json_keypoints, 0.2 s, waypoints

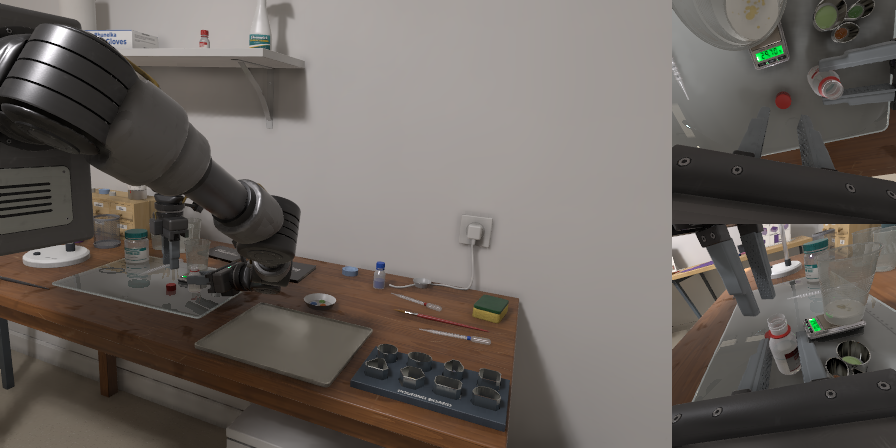R 550 116 802, -17 96 -20, 98 18 0, 29. L 518 173 839, 0 0 -100, -27 -96 0, 34. Base. Camera -191 -743 1209, 83 51 -22, 54 -84 6
{"right": {"points": [571.4, 0.5, 826.1, 526.3, 111.7, 801.6, 574.6, 120.5, 801.6]}, "left": {"points": [517.7, 172.5, 958.9, 510.1, 147.2, 838.8, 524.9, 198.8, 839.0]}, "base": [0.0, 0.0, 0.000]}

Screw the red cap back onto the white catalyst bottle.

{"right": {"points": [571.7, 0.7, 825.2, 529.5, 112.4, 800.5, 572.3, 120.1, 800.5]}, "left": {"points": [518.4, 173.5, 923.4, 511.2, 148.1, 803.3, 525.5, 199.8, 803.5]}}
